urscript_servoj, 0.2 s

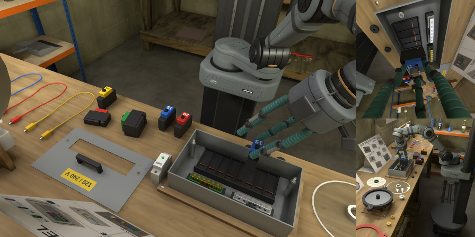R joints -62 33 34 65 -67 119 50, 506 189 998, -1 -52 -85, 87 42 -26, 51. Torso joints 659. Camera 933 198 1401, -68 -32 -66, -45 89 3
servoj([-1.0824, 0.5837, 0.5970, 1.1372, -1.1768, 2.0739, 0.8699])
rq_move(153)
set_torso([0.659])

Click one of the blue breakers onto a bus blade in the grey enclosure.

servoj([-1.1398, 0.6533, 0.6336, 1.2114, -1.0869, 1.9118, 0.9957])
rq_move(173)
